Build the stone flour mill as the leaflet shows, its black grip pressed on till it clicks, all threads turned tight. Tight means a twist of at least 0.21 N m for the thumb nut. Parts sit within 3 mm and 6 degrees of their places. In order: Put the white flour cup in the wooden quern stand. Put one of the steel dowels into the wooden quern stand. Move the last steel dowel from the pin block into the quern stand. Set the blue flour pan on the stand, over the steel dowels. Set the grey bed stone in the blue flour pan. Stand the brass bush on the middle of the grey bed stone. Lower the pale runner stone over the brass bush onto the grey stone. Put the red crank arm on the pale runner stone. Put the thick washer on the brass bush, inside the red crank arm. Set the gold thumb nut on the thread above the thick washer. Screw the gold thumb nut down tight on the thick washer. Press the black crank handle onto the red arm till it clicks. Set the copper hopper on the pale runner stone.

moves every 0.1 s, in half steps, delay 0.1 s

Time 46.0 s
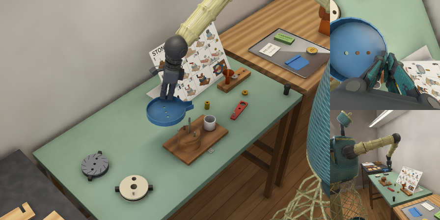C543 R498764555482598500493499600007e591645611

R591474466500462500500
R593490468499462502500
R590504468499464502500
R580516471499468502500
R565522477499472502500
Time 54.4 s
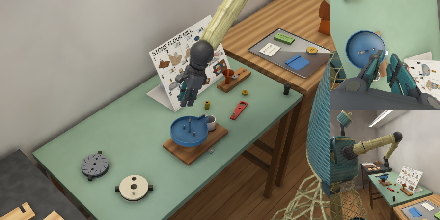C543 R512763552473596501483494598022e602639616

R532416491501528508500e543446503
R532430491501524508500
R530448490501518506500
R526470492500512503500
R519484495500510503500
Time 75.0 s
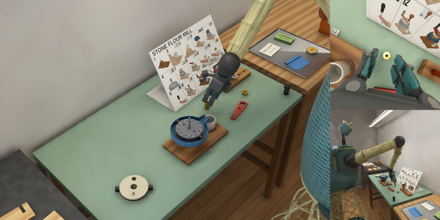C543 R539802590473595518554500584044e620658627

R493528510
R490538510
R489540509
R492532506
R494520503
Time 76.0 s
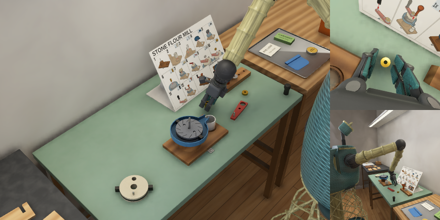C543 R537812593473595518554500584039e615666628

hold
hold
hold
hold
R495482485497496500500
R490462469497492500500
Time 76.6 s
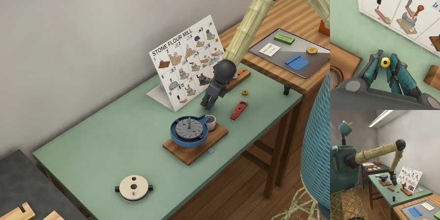C543 R536811592473595516553500585020e616665628

R484440452499488501500
R481426438499484501500
R479422429499484499500
R478424427500484497500
R476426423503484497500
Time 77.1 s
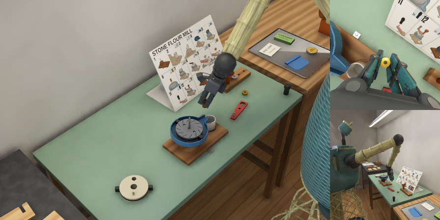C543 R530790574471595512539501592020e612649619

R476430420504484498500
R473434417503484500500
R472438416501484499500
R473446412500482500500
R471454410500482500500
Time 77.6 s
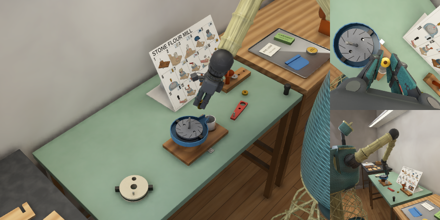C543 R524775553470595510526498597020e603635605

R474466416499486501500
R475478427499488501500
R483490448497490500500
R489496468497494500500
R495498485
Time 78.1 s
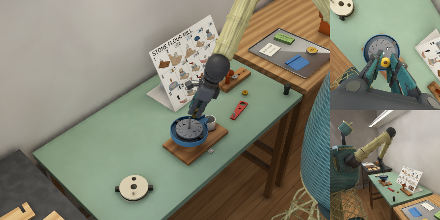C543 R518770536469595506516499599020e595631596

hold
hold
hold
R497500500
R492500500
R489502503
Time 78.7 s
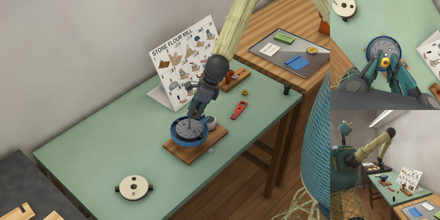C543 R517770535469595505516500599020e594631596

R489502503
R489502503
R489502500
R492502500500498503500
R492504500
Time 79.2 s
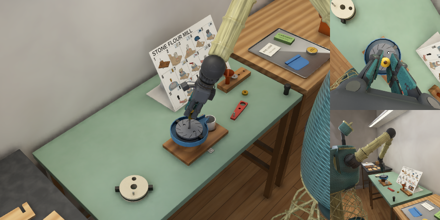C543 R514771536468595505515500599020e593633596

R496508502500500500500
R497510500
R499510499
R500508497
R501504499
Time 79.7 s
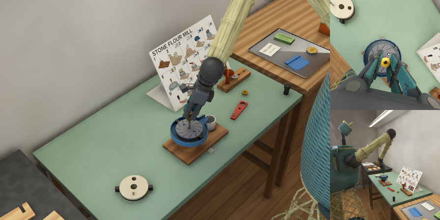C543 R514773536468595505515500599020e591634596

hold
hold
hold
R500520500
R500542500
R497550500
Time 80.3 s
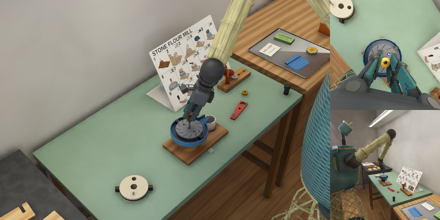C543 R514777536468595505515500599021e588637596

R497548500
R500534500
R500522500
R500510500
hold
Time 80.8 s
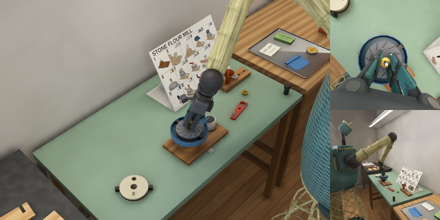C543 R514786536468595505515500599021e584643597

hold
R500500500
hold
hold
hold
R500500500500500500519
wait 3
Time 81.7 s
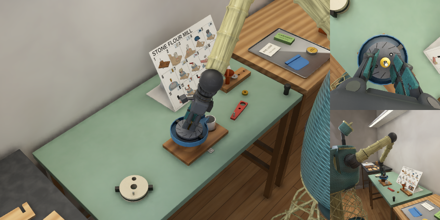C543 R513786536468595505515500599040e584644597

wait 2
R506482497
R513460495
R507438493499498501500
R497428489496496502500
R482434478496494502500
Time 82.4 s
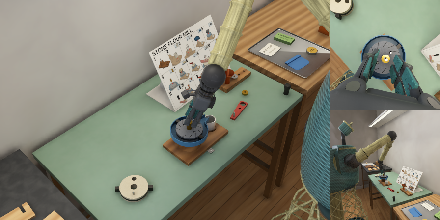C543 R515774535467594503514501599040e591635597

R468452464497494500518
R454478449499496501500
R444502437499496501537
R441528431500494500500
R441542431500494500519
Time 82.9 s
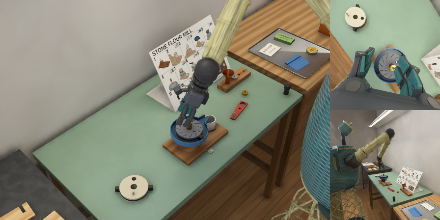C543 R504769522466594500509503600077e581635587

R443550433501494501500
R444554431501494501524
R445556433501494501500
R445558435500494503500
R444558437500494503500
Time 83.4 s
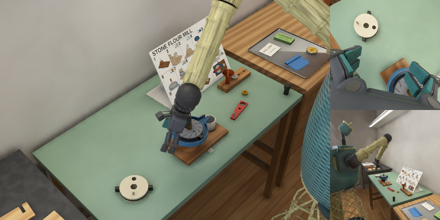C543 R488783504467594500504502600112e560648571

R444556437503494503500
R444556434503494503500
R447556437502494504500
R453550445500494506500
R462540456
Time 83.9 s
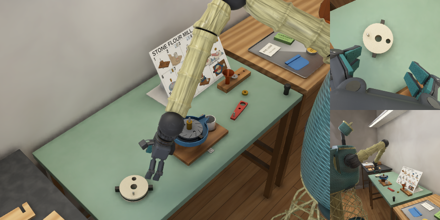C543 R472800485465594499498500600112e546664556

R473528470500498503500
R482518481500498503500
R491508492
hold
R501500501
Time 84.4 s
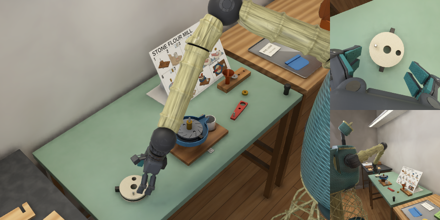C543 R468804480464593499496500600112e542669551

hold
R500504500
R494522500e493514490
R490542499
R484548499
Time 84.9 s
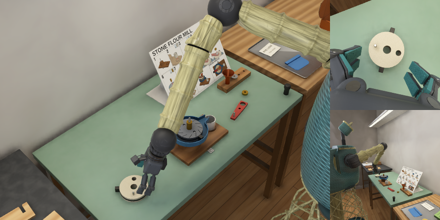C543 R467809480464593499497500600112e541672550

R479544499
R474532498
R472518498
R472508498
R477504498
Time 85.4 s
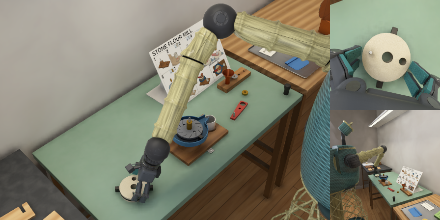C543 R460817480464593499496500600112e538681547

R487502499
hold
hold
R500498500499500501484
hold
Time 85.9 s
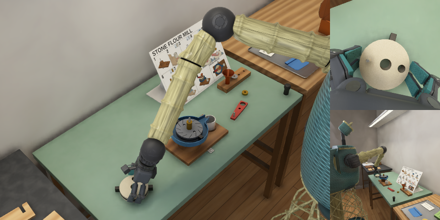C543 R458817480463593498496500600111e538682547

hold
hold
hold
hold
R514486508501506499500
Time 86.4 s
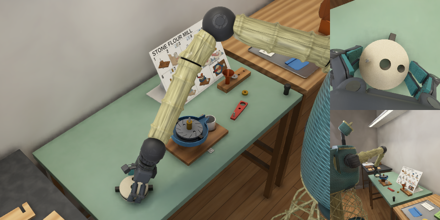C543 R458817480463593498497500600109e538682547

R532468519500512497500
R552444532496518496500
R567426543493522496500
R574420547490522496500e546420559
R575424548489524498500
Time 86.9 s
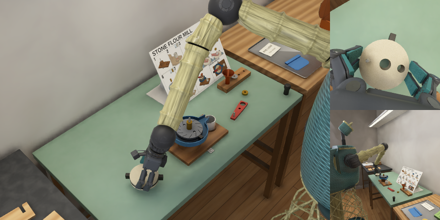C543 R474801490466594499515506599109e546666558

R577430547489524498500
R578430548489524498500
R580430550491524497500
R580432550493524499500
R580436550493524499500
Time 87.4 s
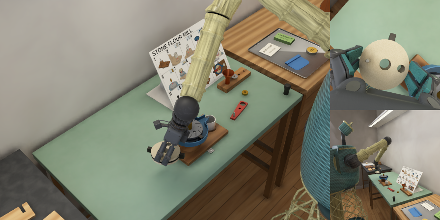C543 R495783503466594499537515592109e563648576

R582440552493524499500
R585444555497526497500
R590452556503526497500
R591464558510528495500
R591474558515528495500
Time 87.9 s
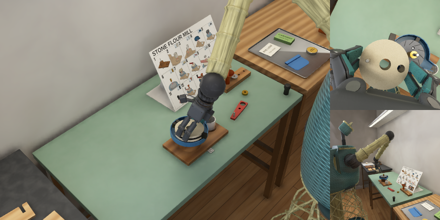C543 R517772517468594506557514581109e582635588

R581486551520526496500
R568496544520522496500
R546502530515516495500
R529502519511510497500
R514500508
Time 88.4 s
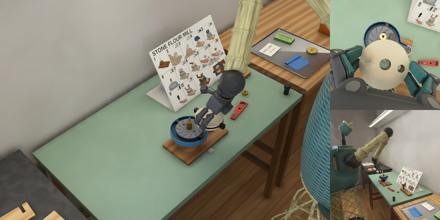C543 R533772528473593526571501571109e585628585

hold
hold
hold
R479500508
R457504517
R437506523
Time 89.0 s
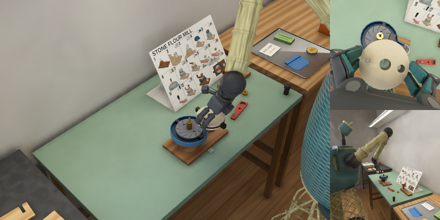C543 R530772529473593526571501571109e584630585

R430506528501500499500
R434506526
R448506520
R469512512
R487518505
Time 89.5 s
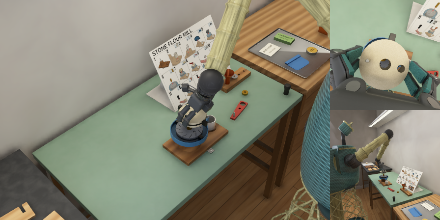C543 R513776536475593526571499571109e580635585

R497522500
R500522497
hold
R501500499
hold
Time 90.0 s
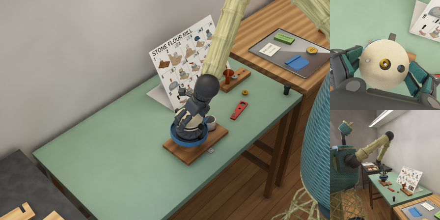C543 R512781536474593526571500571109e577638585

hold
hold
R501502499
R501506499499500501500
R501508499
